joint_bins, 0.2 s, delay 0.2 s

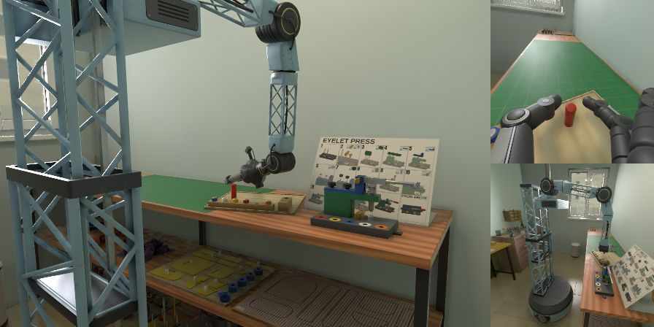R joints 9 93 5 85 89 65 -91, 652 218 89, 14 93 -35, 99 -13 5, 38, tips 0 -31 176, 30 122 159, 0 29 178, -30 123 159. Torso joints 892. Base. Camera -396 -732 332, 76 64 -12, 65 -76 -1

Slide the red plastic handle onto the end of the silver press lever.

127 133 127 122 129 128 128 63 128 128 128 128 128 128 128 128 128 128 128 128 128 128 128 128
